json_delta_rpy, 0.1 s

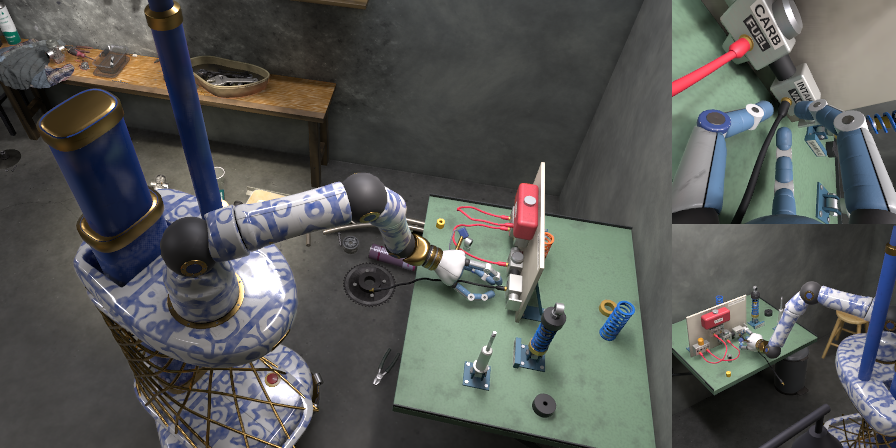R 505 501 704, 90 32 -31, 44 -76 48, 26, tips 0 -21 147, 18 10 147, -18 10 147. Base. Camera 684 -380 1923, -38 51 -77, 80 60 0

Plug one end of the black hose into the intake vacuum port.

{"arm": {"position": {"x": -10.1, "y": -4.9, "z": 11.5}, "rotation": {"roll": -3.2, "pitch": 1.9, "yaw": 2.5}, "grip": 0.29}}
